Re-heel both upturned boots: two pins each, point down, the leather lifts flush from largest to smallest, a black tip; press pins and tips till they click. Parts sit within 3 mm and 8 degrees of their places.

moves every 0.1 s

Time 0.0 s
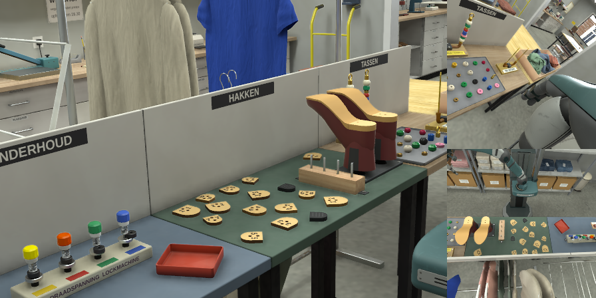C516 R689561712500600500534500594096t515488623i521606624m504606625e655548608

hold
Rm500498500
Ri498500500m500481499
Ri496500500m500456485
Ri495500500m501444462
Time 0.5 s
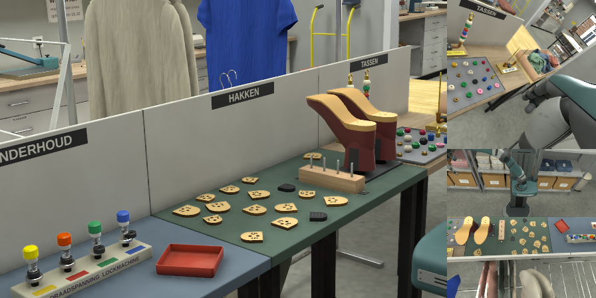C516 R689561712500600500534500594092t515488623i519606624m504586623e655548608

Rm502457456
Ri498500500m502481467
Rm501495486
Rm501498493
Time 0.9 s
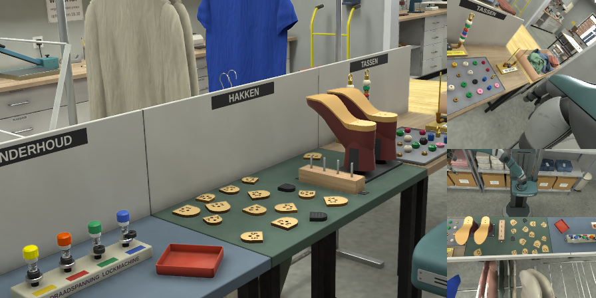C516 R689561712500600500534500594072t515488623i516605624m506544579e655548608

Rm500500495
R500499500
R500495500e500495500
R500490500e500489500
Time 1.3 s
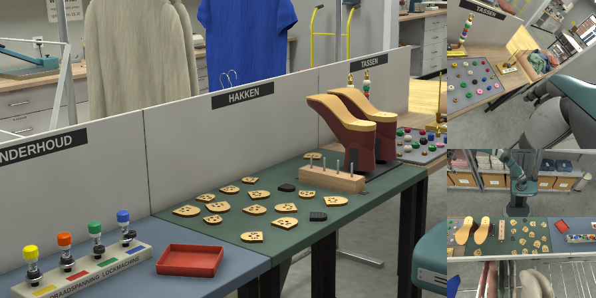C516 R689559712500600500534500594072t515488623i516605624m506544574e655547608

R500486500e500484499
R500482500e500481500
R500478500e500480501
R500474500e501481503
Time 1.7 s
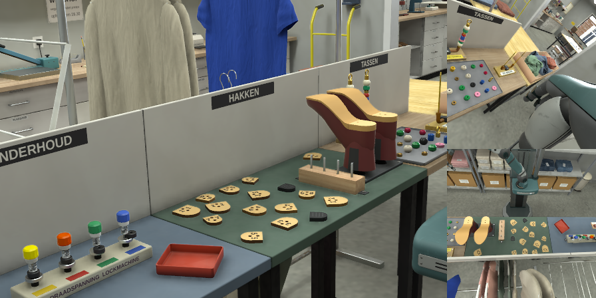C516 R689551712500600500534500594072t515488623i516605624m506544574e655539609

R500475500e501481503
R500477500e501480502
R500478500e500479501
R500479500e500479500
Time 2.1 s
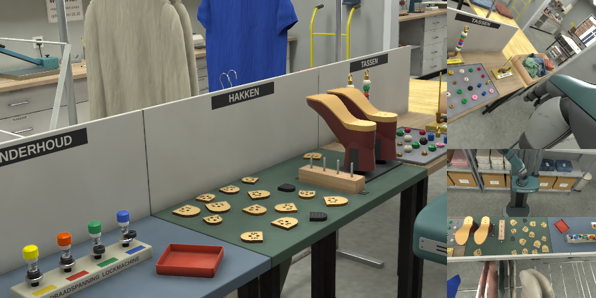C516 R689540712500600500534500594072t515488623i516605624m506544574e655531610

R500479500e500480500
R500480500e500479499
R500479500e500479500
R500480500e500478499
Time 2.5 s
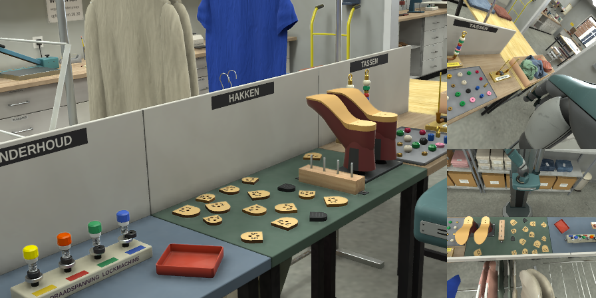C516 R689531712500600500534500594072t515488623i516605624m506544574e655522610

R500479500e500479499
R500478500e500480500
R500479500e500479500
R500480500e500478499
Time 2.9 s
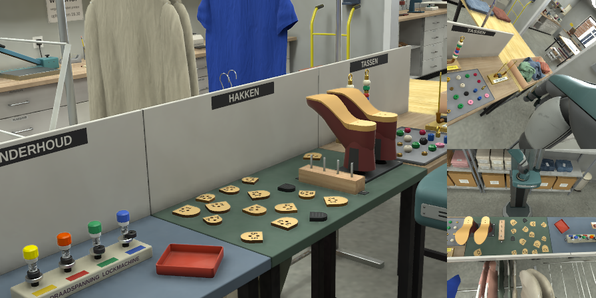C516 R689522712500600500534500594072t515488623i516605624m506544574e655513610

R500479500e500478499
R500478500e500479500
R500479500e500479500
R500479500e500479500
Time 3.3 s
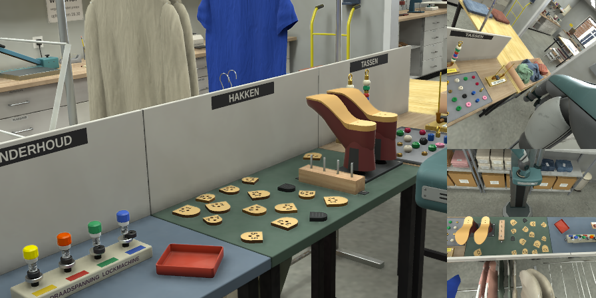C516 R689513712500600500534500594072t515488623i516605624m506544574e655503610

R500479500e500478499
R500479500e500478499
R500478500e500479500
R500479500e500478499
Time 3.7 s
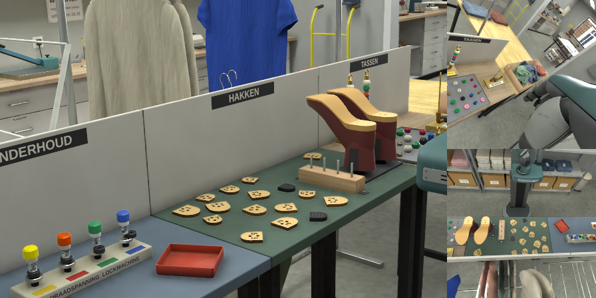C516 R689504712500600500534500594072t515488623i516605624m506544574e655494609

R500483500e499476496
R500488500e498479495
R499493499e499488497
Re500497499
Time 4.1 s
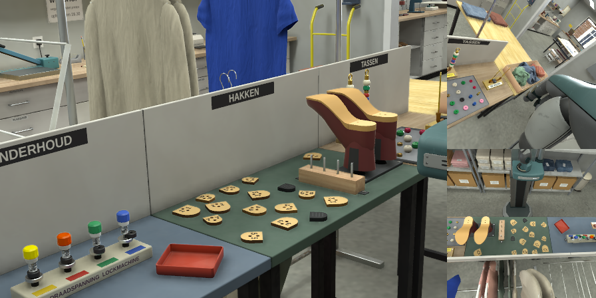C516 R689499712500600500534500594072t515488623i516605624m506544574e655486608

R500498500
hold
hold
R498500500t500501500i499499500
R489503499500499501500t500512501i499489501
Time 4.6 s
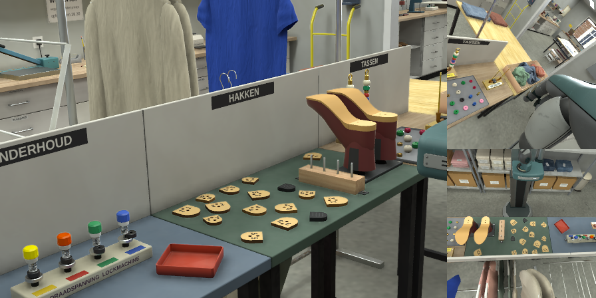C516 R688499712500600500534500594071t515488623i516605624m506544574e655486608

R478505499501498501500t500512501
R462508498502497502500t500514499i500485496
R449512498502496503500t500511493i500487489
R441515497502495504500t500513486i501485483
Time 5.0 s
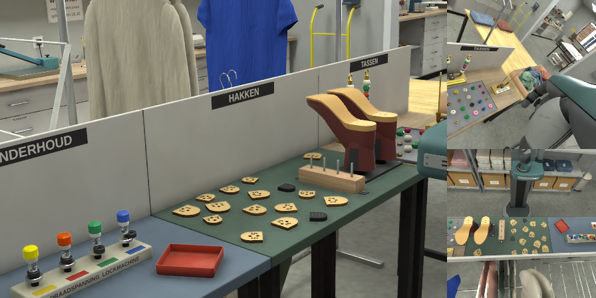C516 R673503711497600502530499596046t515504623i515586621m506544574e648481601

R439517497502495505500t500511485i501489487
R440521495501495505500t501511488i501490493
R441526492501495505500t501511495i501494499
R444532490502495504500t500506497i500497498m500500499
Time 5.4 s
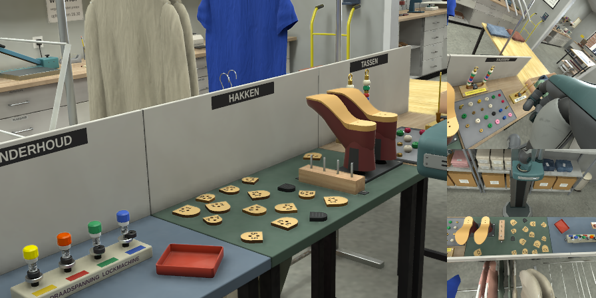C516 R648512709491599504523499597025t516519607i516573608m506544574e641476591

R447536487502495504500t501504499i501496500m500499500
R449539486501496505500
R450540485501496505500m500500501
R453542485501495504500t500501500
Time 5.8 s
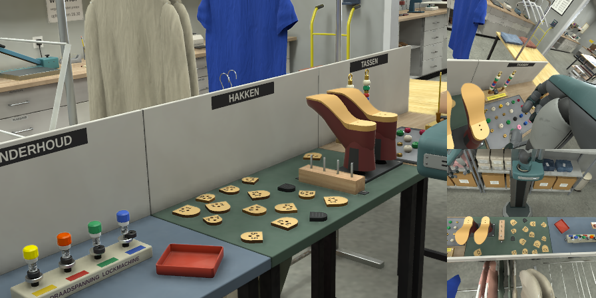C516 R626529704484599505516497599018t517523606i517569608m506543574e638474583

R455543484501495504500i500498499
R458547482501496504500t500507498i501492497m500500498
R462549481501496504500t500502500i499500500m500500499
R465550481500496504500i499502501m500500501
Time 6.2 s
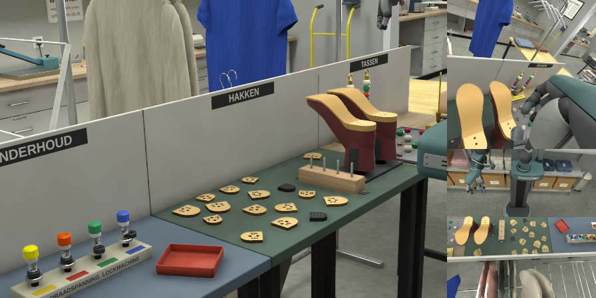C516 R609549696479597506510496599012t517527605i518565606m506544573e636473581

R466551480500497504500i499504501m500500501
R467552480501496504500
R468552480501496504500
R470548481500496504500
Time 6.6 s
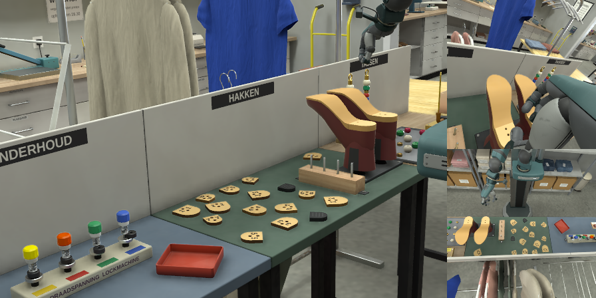C516 R595572688473596506504496600015t517526606i517569607m506544574e632475586

R473543483500497503500
R480531488500498503500
R487519492500498502500
R494508496
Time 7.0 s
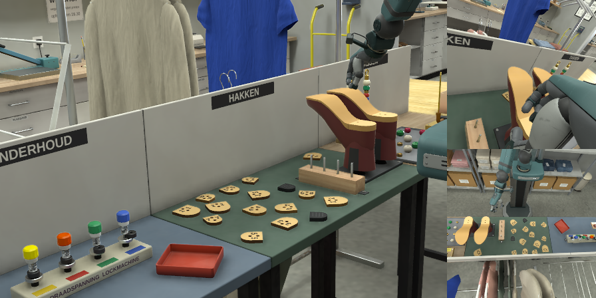C516 R586586683469595504501496600016t517525606i517569607m506544574e628477592

R498502499
hold
R500500500500500500500
R500499500
R500497501
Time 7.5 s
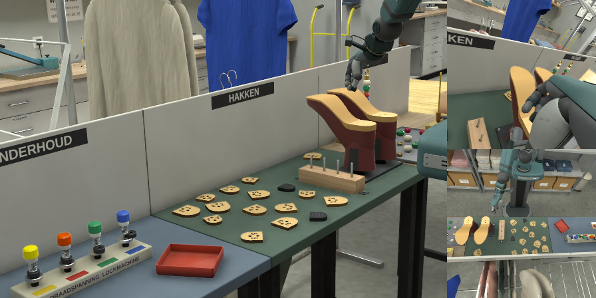C516 R586587682469595504500495600016t517525606i517569607m506544574e628477592

R499499502
R499520505
R498543507
R498556509
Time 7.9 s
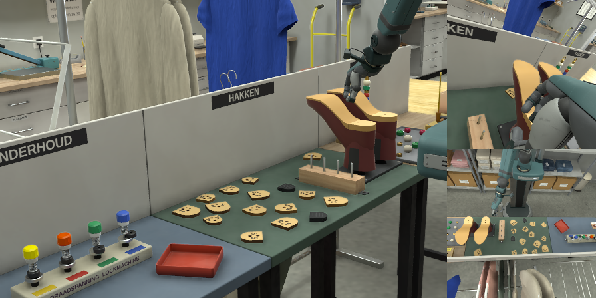C516 R585598685469595504500496600016t517525606i517569607m506544574e625481599

R498560508
R499561507
R499560507
R499557508
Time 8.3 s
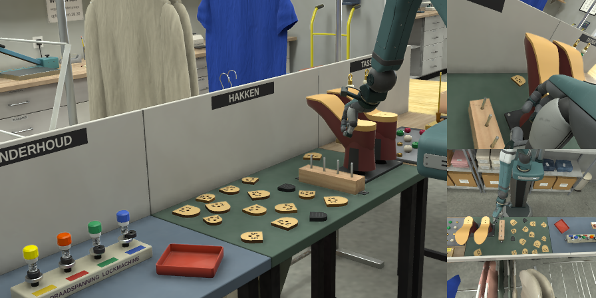C516 R584624688469595504500496600016t517525606i517569607m506544574e618495619

R499550506
R500537503
R501522501
R501510500
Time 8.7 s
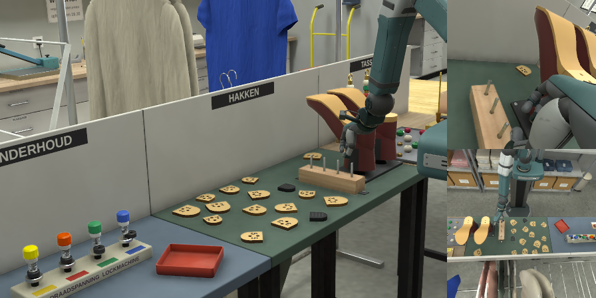C516 R584639689469595504501496600016t517525606i517569607m506544574e614508629

R501503500
hold
hold
R496504500t501505500i501495500
R492508500500499500500
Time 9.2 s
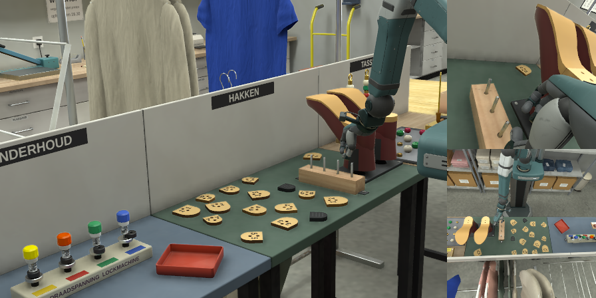C516 R583639689469595505501495600015t517526606i517568607m506543574e614509630

R493511501500499500500
R496513501t500502500i500495500
R499512500t500501500i500495500
R499510500t500501500
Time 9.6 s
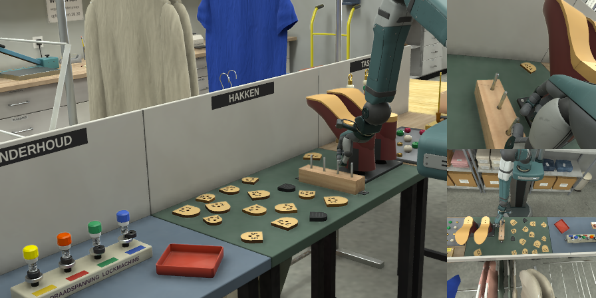C516 R581644689469595504499496600007t518531606i518563608m506543574e612513632

Rt500503500i501495500
R500502499t500503500i501495500
Rt500504500i501495500
Rt500504500i500495500
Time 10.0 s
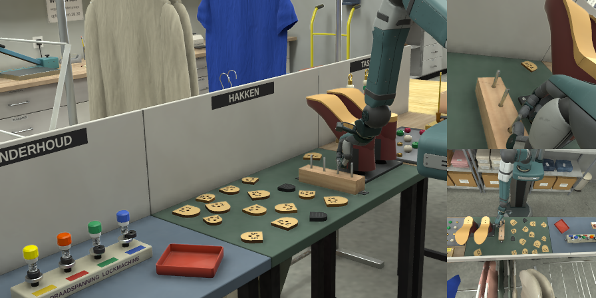C516 R581646689469595504499495600001t518534607i519556608m506543574e611515633

Ri500495500
Rt500503500
Rt500503500
Rt500501498i501497498
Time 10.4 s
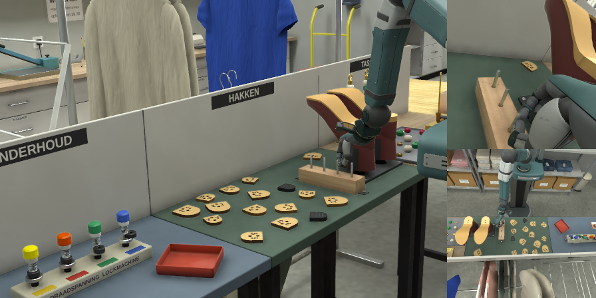C516 R581646689469595504499495600000t518537607i519552608m506543574e611515633

Rt501506495i502493495m500500497
Rt501507494i502491494
Rt501509495m500500497
Rm500500497
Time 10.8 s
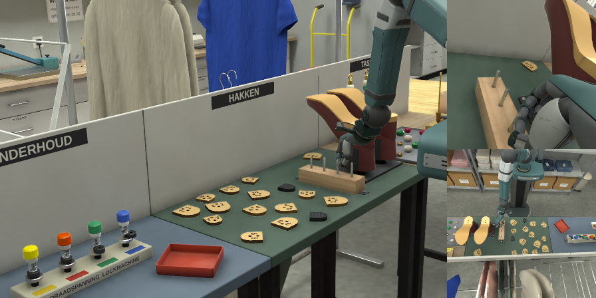C516 R581646689469595504499495600000t518536606i519552608m506543571e611515633

R500498500m500500497
R500491500m500500497
R500483500
R500477500m500500497
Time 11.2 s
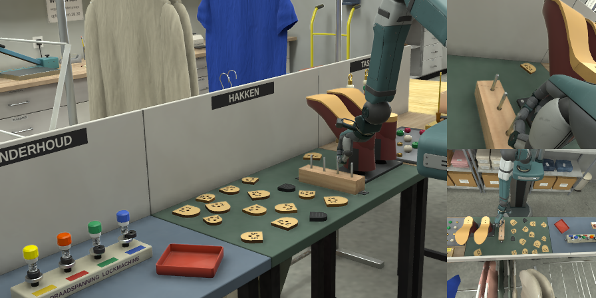C516 R581643689469595504499495600000t518536606i519552608m506544568e612512631

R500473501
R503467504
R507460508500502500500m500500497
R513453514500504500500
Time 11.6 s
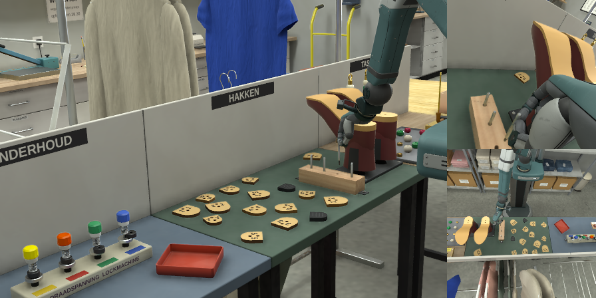C516 R583628691469595505501495600000t518536606i519552608m506544565e616501624

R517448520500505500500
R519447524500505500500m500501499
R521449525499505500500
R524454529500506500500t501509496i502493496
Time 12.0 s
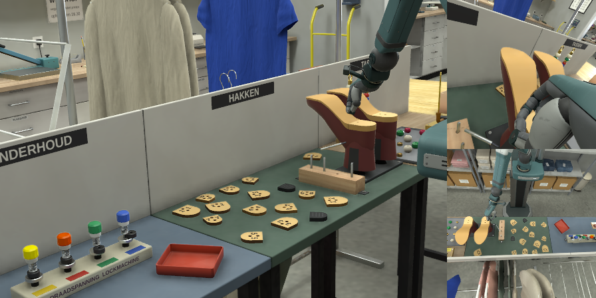C516 R591606701469595507508496600000t518539605i520549606m506544563e624490615

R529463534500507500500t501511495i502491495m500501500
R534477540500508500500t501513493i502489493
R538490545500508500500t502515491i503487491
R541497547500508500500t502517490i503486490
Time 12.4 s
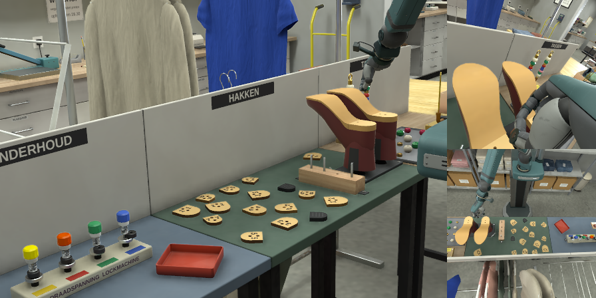C516 R604595717470595510520496598000t518539606i520549607m506545563e630490617

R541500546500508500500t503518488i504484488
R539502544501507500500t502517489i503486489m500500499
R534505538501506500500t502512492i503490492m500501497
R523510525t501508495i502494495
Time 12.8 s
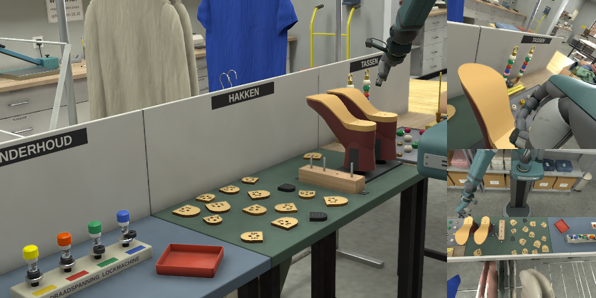C516 R619595734471595513529496596000t518540606i520550607m506545562e635499627

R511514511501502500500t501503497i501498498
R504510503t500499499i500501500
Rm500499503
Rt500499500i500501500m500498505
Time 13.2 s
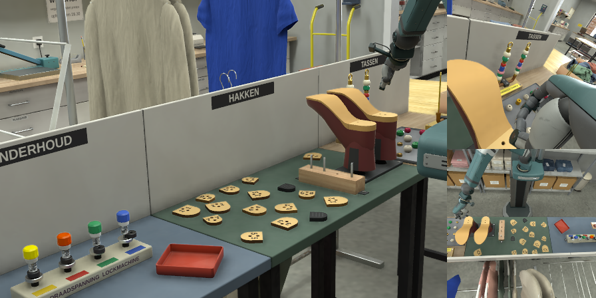C516 R623599739472595514532495595000t518538605i520551607m506546560e636503630

Rm500498506
Rt501507496i502494496m500499505
R500500498t501511494i502491494
R498500490499499500500t501504498i500496497m500500503
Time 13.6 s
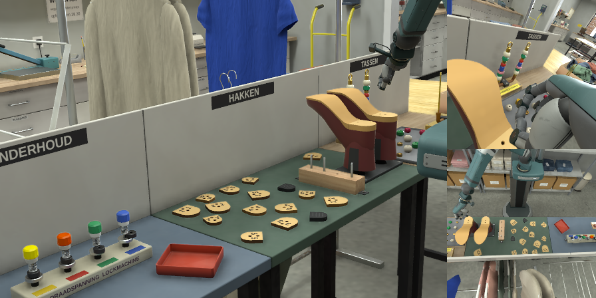C516 R623599739472595514532495595000t518539604i522550606m506544566e636503630

R495500480t500492501i497509501m500500505
R492500466498498500500t500484502i498519502m500500506
R489500453497497500500t500484503i498520502m500500505
R487500446497497500500i497513501
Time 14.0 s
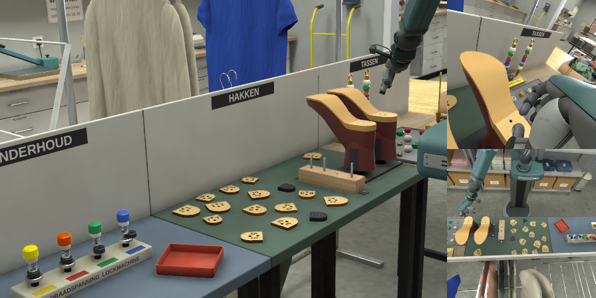C516 R620599725472595511530498596012t517528606i519566608m506544573e635495622

R486500444497496500500t500496500i498504500
R487500447496496499500
R488500453496497500500
R491500466497498500500t500501500
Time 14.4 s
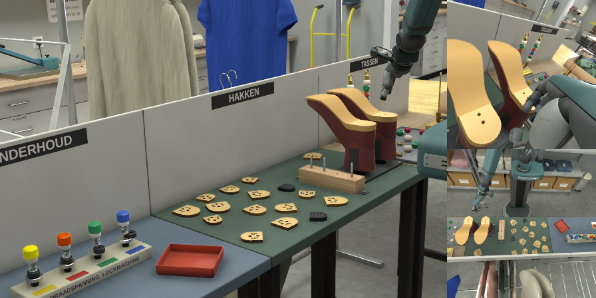C516 R615599702472596506525501597018t517524606i517570608m506544574e633485610

R494500479498498500500
R496501490i500499500
hold
hold
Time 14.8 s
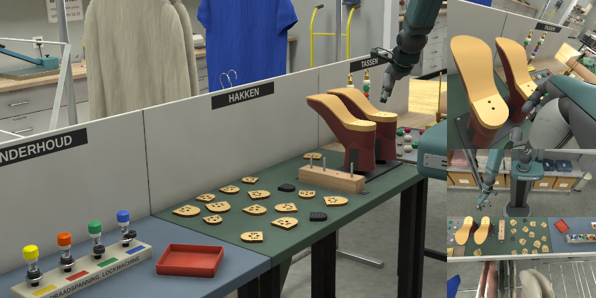C516 R613599696472596504523503597017t517525606i517569608m506544574e633484607

hold
R495501497500499500500
R490505493501498500500
R484517488502496500500
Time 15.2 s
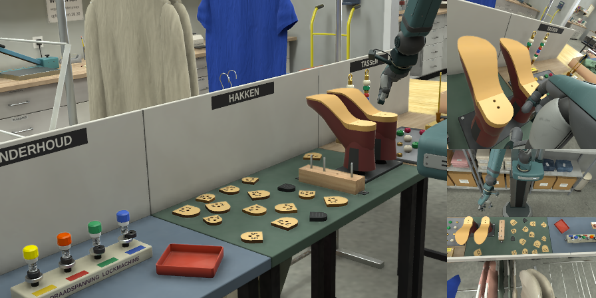C516 R610601694472596504521502598016t517525606i517569608m506544574e632484607

R477530482503494500500
R472538479504493501500
R471542478503493501500
R473545480503494501500
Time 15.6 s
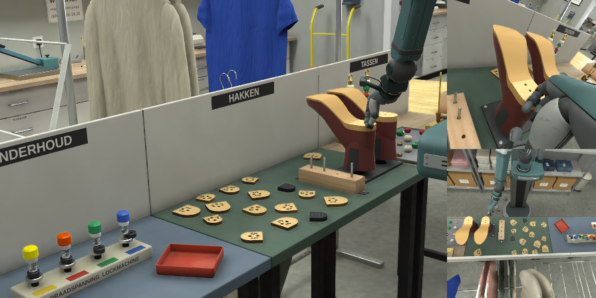C516 R599618686470595506511497599016t517525606i517569608m506544574e626489614

R477546483502494501500
R483544488501496501500
R490538493501498501500
R495528496
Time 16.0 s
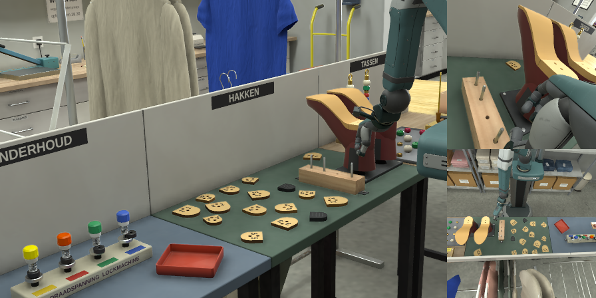C516 R593636681469595506506495600016t517525606i517569608m506544574e619502626

R498518498500499500500
R500509500
hold
hold
R500499500
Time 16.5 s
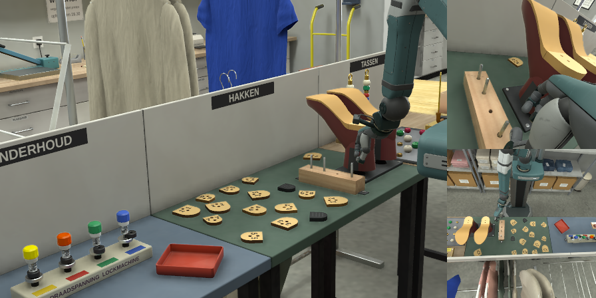C516 R593639681469595506505495600016t517525606i517569608m506544574e618506629

hold
hold
R496503500500499500500t500504500i500495500
R492508500500498500500
R492511500t500504500i500495500
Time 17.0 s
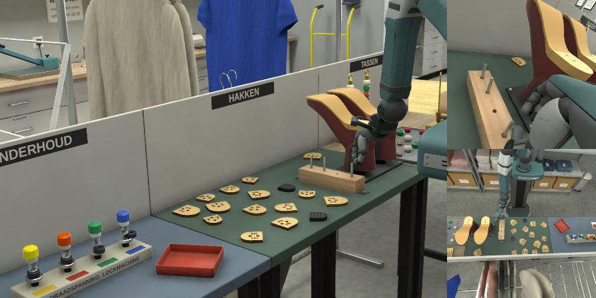C516 R591642681469595505504496600011t517528606i517565608m506544574e616507630

R496513500t500503500i500495500
R499512501i500495500
R500510500t500498500i501495500
R500506500t500496500i501495500
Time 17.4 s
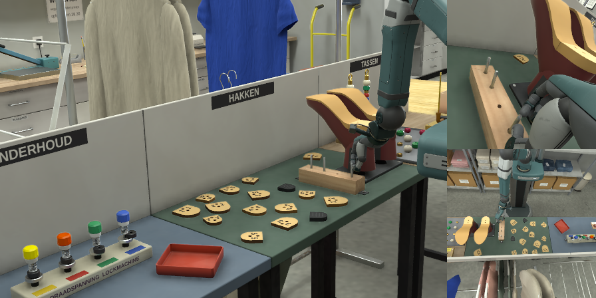C516 R590646681469595505503496600007t517529606i518559608m506544574e615512632

Ri501495500
Ri501495500
R500499500i500495500
Ri500499499
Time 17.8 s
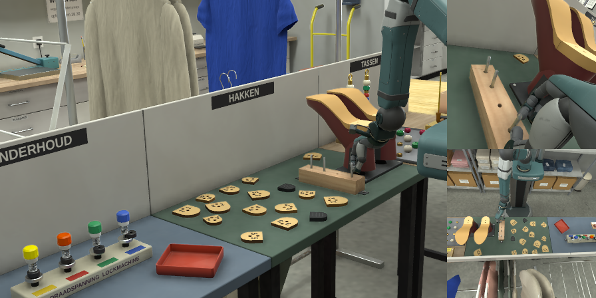C516 R590646681469595505504496600007t517526606i519554608m506544574e615512633

Rt500506498i500496497m500500499
Rt500504500i500497500m500500501
Rt500504501
Rt500504501i500499501
